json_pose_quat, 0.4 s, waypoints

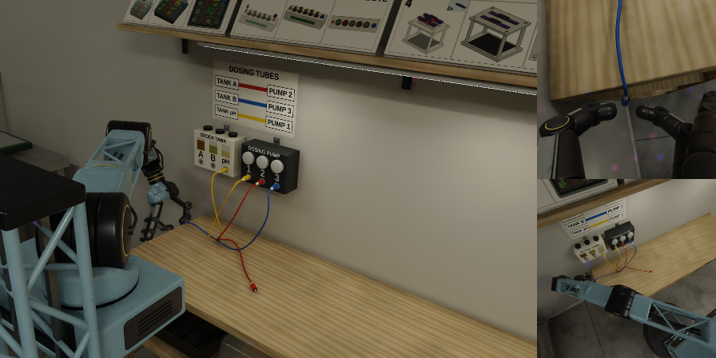R 767 462 799, 2 -50 -86, -94 28 -18, 28, tips 0 -27 158, 30 123 159, 0 24 160, -30 125 157. Base. Camera -405 -651 1632, 79 49 -37, 54 -84 5
{"arm": {"position": [0.767, 0.462, 0.799], "rotation": [0.145, 0.562, -0.785, 0.216], "gripper": 0.028, "thumb": [0.000, -0.027, 0.158], "index": [0.030, 0.123, 0.159], "middle": [0.000, 0.024, 0.160], "ring": [-0.030, 0.125, 0.157]}, "base": [0.000, 0.000, 0.000]}

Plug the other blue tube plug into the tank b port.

{"arm": {"position": [0.763, 0.445, 0.791], "rotation": [0.140, 0.558, -0.785, 0.230], "thumb": [0.000, -0.026, 0.158], "index": [0.030, 0.125, 0.157], "middle": [0.000, 0.023, 0.160]}}
